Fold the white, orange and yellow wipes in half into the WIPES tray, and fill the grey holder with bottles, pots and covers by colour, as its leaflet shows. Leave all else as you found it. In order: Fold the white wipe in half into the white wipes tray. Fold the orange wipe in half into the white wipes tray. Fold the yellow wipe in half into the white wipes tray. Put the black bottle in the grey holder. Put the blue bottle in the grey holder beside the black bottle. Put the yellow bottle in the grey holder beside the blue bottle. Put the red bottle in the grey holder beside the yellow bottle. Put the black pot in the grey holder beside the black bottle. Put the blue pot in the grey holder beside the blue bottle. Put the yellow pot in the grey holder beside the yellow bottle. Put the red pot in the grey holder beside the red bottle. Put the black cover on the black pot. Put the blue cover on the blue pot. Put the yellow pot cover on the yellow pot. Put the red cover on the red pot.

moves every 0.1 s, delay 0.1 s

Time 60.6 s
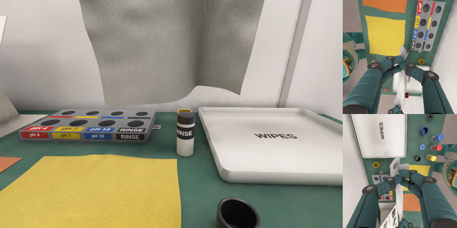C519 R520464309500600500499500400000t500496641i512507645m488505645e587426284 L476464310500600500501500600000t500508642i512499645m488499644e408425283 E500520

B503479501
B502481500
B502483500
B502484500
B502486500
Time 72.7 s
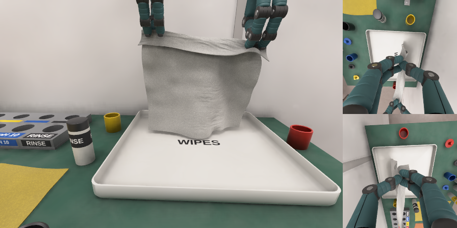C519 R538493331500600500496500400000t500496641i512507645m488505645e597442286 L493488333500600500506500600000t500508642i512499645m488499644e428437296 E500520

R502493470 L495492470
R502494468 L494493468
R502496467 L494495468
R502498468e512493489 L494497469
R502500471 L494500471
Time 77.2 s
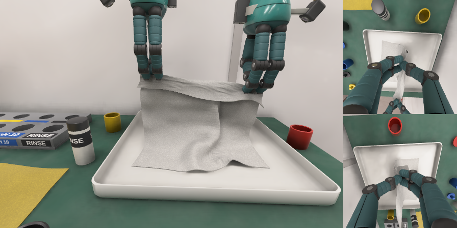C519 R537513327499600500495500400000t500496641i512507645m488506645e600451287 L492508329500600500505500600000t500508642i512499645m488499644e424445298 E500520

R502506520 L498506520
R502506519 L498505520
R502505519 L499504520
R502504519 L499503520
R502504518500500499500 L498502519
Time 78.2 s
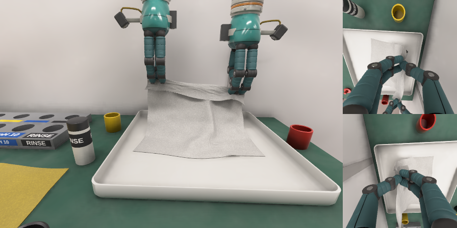C519 R538517346500600499495499400000t500496641i512507645m488506645e590456293 L493513348500600500505500600000t500508642i512499645m488499644e435451301 E500520

R501501511 L498500511
R501500507 L498500508
hold
hold
hold
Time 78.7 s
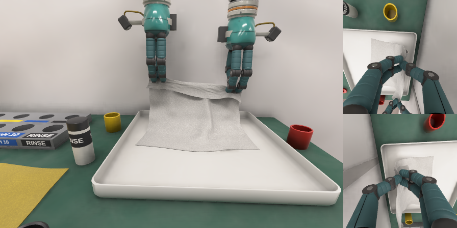C519 R538518351500600500495499400000t500496641i512507645m488506645e587456295 L493513353500600500505500600000t500508642i512499645m488499644e439453301 E500520

hold
hold
R502500504 L498499504
R502501507 L498499507
R501501509 L498500509
R501501510 L498502510
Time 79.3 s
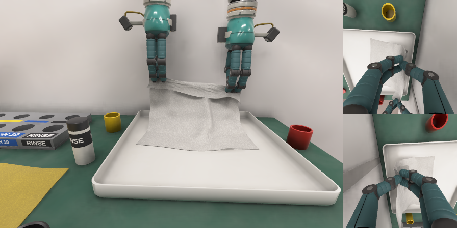C519 R538518353500600500495500400000t500496641i512507645m488506645e586457295 L493513355500600500505500600000t500508642i512499645m488499644e440453301 E500520

R501502510 L498503510
R501503509 L498504509
R501504508 L498506507
R501505508 L498509506
R501507507 L498510505
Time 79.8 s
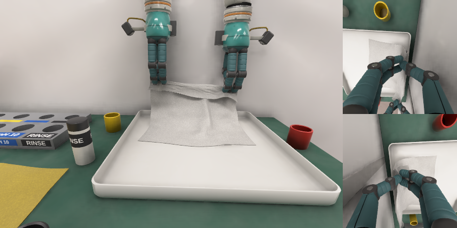C519 R538519357500600499495499400000t500496641i512507645m488506645e581458297 L493516359500600500505500600000t500508642i512499645m488499644e445455301 E500520

R501510505 L498511503
R502512505 L498510500
R502513504m500479489 L498509497
R502511500i500479489 L498508492
R502509495 L498507488
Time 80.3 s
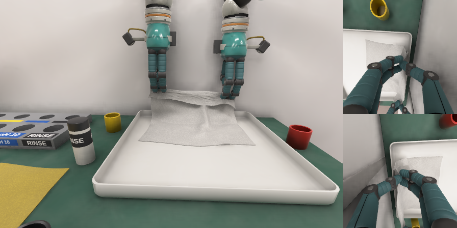C519 R537524359500600501495501400000t500496641i512507645m488506645e580461298 L493521358500600500505500600000t500508642i512499645m488499644e445458302 E500520

R501506490 L497505486
R500504486 L497504484
R500504485 L497505485
R501504486 L497506487
R501504488 L498506488
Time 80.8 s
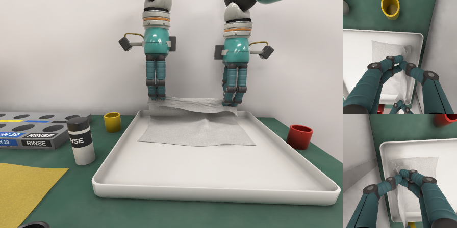C519 R537527352500600500495500400000t500496641i512507645m488506645e585461296 L493524351500600500505500600000t500508642i512499645m488499644e437458302 E500520

R501504489 L497505488
R500504489e507496497 L497505489
R501503489 L497505489
R501503490 L497505490
R501503491 L498504491
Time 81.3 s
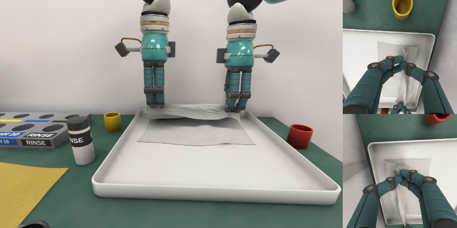C519 R537529346500600500495500400000t500496641i512507645m488506645e589460294 L492527345500600500505500600000t500508642i512499645m488499644e432458301 E500520

R501503491 L498504491
R501502492 L497504492
R500502493 L497503493
R500502494 L498503494
R501501496 L498502496
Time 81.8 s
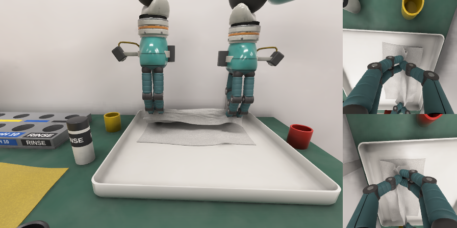C519 R536530342500600500495500400000t500496641i512507645m488506645e591460293 L492529341500600500505500600000t500508642i512499645m488499644e429458301 E500520

hold
hold
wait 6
R502498504502500500500 L499496504502500500500
R502496507504500500500 L499493509504500500500
R502494509506501500500 L499491512506500500500
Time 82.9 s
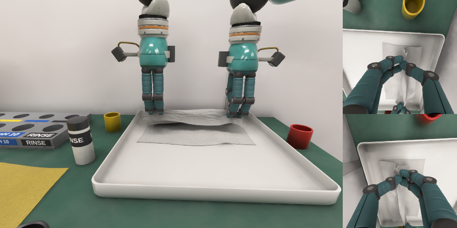C519 R537530342500600501496501400000t500496641i512507645m488505645e592460293 L492528341500600502505498600000t500508642i512499645m488499644e429458301 E500520

R501494511507501499500 L499490514507499500500e500490499
R501494513508500499500 L499489516508499500500
R502494514508500499500 L499490518509500500500
R502494514508500500500 L499492520509500500500
R502494514508500500500 L500493520509499500500
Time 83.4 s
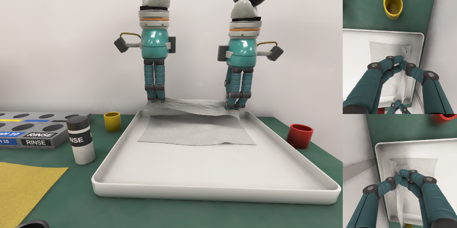C519 R537527349501599514495514401000t500496641i512507645m488505645e593458292 L493524349501599516506484599000t500508642i512499645m488499644e429454301 E500520

R502495515509500500500 L500494520508499500500
R502495515509501499500 L499495520508500499500
R501496514508501499500 L499497520507500499500
R501496513507500500500 L498498518507500500500
R502497511506500500500 L499499516506500500500
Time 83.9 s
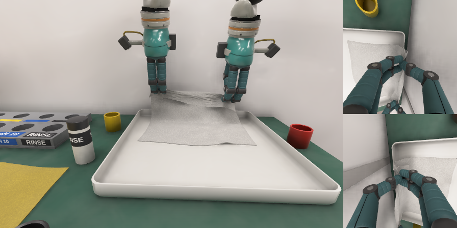C519 R537524356502596529495529404000t500496641i512507645m488505645e593458292 L494521360502596529505471596000t500507642i512499645m488498644e431454301 E500520

R502498509505500500500 L499499513505499500500
R501500505 L498502508
R501502502 L498504504
R501503501 L498506502
R501503501 L498506501500500500500
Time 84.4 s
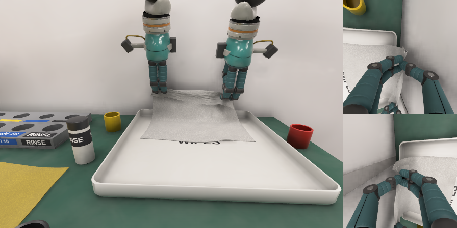C519 R538524360501594534496534406000t500496641i512507645m488505645e593458292 L494523364502594534505466594000t500507642i512499645m488498644e432455301 E500520

R501502498498501500500 L498504498498500500500
R501502495496501500500 L498502495496500500500
R501502494494501500500 L498501492494500501500
R501502493493500500500 L498502490493499501500
R501502491492500500500 L498502489492499500500
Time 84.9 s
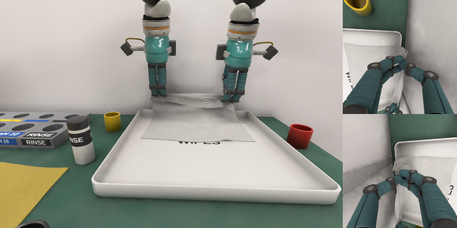C519 R538526358501596528495528404000t500496641i512507645m488505645e593459293 L494525362501596528505472596000t500507642i512499645m488498644e433456301 E500520

R500502490491500500500 L497502489492500500500
R500502489490500500500 L498503488491500501500
R500503489490501500500 L498503486490499501500
R501503489490501500500 L498503486490499501500
R500503488489500500500 L498503486490500500500
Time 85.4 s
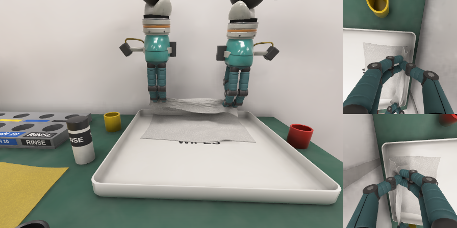C519 R537527352501599512495512401000t500496641i512507645m488505645e591460293 L493526355501599512505488599000t500507642i512499645m488498644e434458301 E500520

R500503488489500500500 L498504486489500500500
R500504488489500501500 L497504485489500501500
R501504488489501501500t500521487 L498504485489500501500
R501504488489501500500 L498504486489499501500
R500503489489500500500 L498504486489499501500
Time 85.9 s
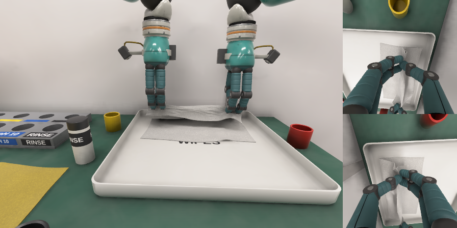C519 R537529345499600492495492400000t500496641i512507645m488505645e588462295 L493529346500600493506507600000t500508642i512499645m488498644e436460302 E500520

R500503489490500500500 L497504487489500501500
R500503489490500500500 L497504487490500501500
R500503490491500500500 L498504488491499500500
R500502491492500500500 L498504489491500500500
R500502491492500500500 L498504490492500501500
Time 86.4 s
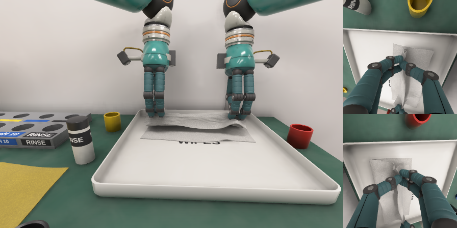C519 R537531339499597475496475403000t500496641i512507645m488505645e585464296 L492531339499597476505524597000t500508642i512499645m488499644e438464302 E500520

R501502492493500500500 L498503491493500501500
R501502494494501500500 L497502493494500501500
R500501497 L498501495
Ri500479489 L498500498498499500500
Lm500518489
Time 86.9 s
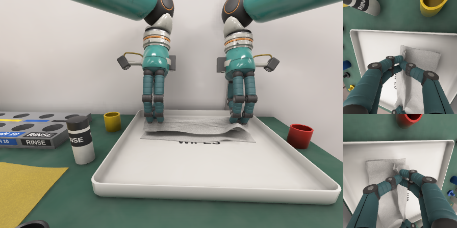C519 R536532336498594466495466406000t500496642i512507645m488505645e583467297 L492532335498594466505534594000t500508642i512499645m488499644e441466302 E500520

hold
Rt500521486
hold
hold
R501499500
hold
hold
hold
hold
hold
hold
Rm500479488
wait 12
R501495502502500500500 L498494502502500501500
R501491504504500499500 L499489504505500500500
R501487505506500499500 L499484506507500500500
